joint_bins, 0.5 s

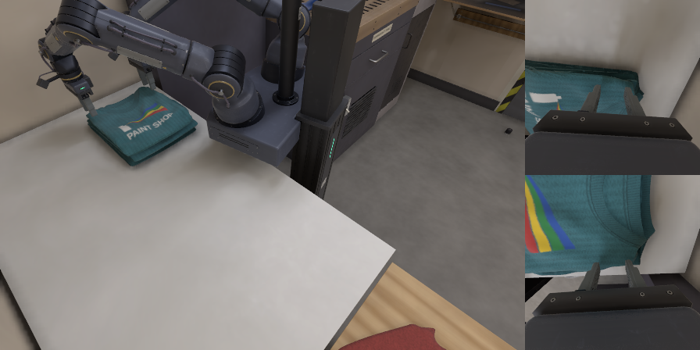R joints -30 73 4 60 -21 62 -33, 514 118 94, -7 1 -100, 98 -21 -7, 46. L joints 26 54 21 68 -42 65 -95, 567 349 97, -7 1 -100, 98 -21 -7, 43. Torso joints 571. Base. Camera -413 790 756, 34 -57 -75, -85 -52 0

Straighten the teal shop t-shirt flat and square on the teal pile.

138 147 129 91 129 146 112 115 116 152 126 88 128 145 122 106 128 128 128 128
